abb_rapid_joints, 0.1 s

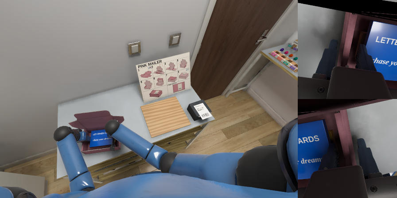R joints -49 16 76 -5 -83 50, 415 143 52, 17 6 -98, -1 -100 -6, 35. L joints 26 -4 100 8 -89 -26, 416 348 51, 18 -7 -98, 0 -100 7, 35. Torso joints 823. Base. Head -8 56. Camera 101 -10 887, 56 -8 -83, -14 -99 0
T_ROB_R: MoveAbsJ [-49.4,16.1,75.7,-5.4,-82.6,50.2], vmax, fine, tool0;
T_ROB_R: g_MoveTo 34.6;
T_ROB_L: MoveAbsJ [26.4,-4.1,100.3,8.0,-88.7,-26.0], vmax, fine, tool0;
T_ROB_L: g_MoveTo 34.5;
Set_torso [822.5];
Set_base [0.0,0.0,0.0];
Set_head [-8.1,55.6];

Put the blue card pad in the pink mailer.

T_ROB_R: MoveAbsJ [-49.0,15.2,78.2,-5.2,-83.9,49.9], vmax, fine, tool0;
T_ROB_R: g_MoveTo 34.7;
T_ROB_L: MoveAbsJ [27.2,-3.8,101.0,8.3,-89.8,-26.6], vmax, fine, tool0;
T_ROB_L: g_MoveTo 34.6;
Set_base [0.0,-0.1,0.0];
